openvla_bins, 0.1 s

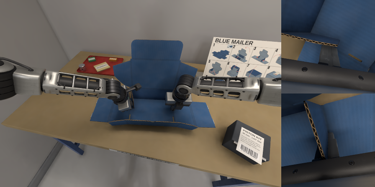R 173 78 608, 1 54 84, 100 5 -4, 3. L -54 56 609, 24 34 91, 20 90 -39, 0. Base. Head 0 49. Camera 523, 0 -66 -75

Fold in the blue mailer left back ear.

128 128 128 128 128 128 8 137 128 130 134 118 122 1 128 128 128 128 128
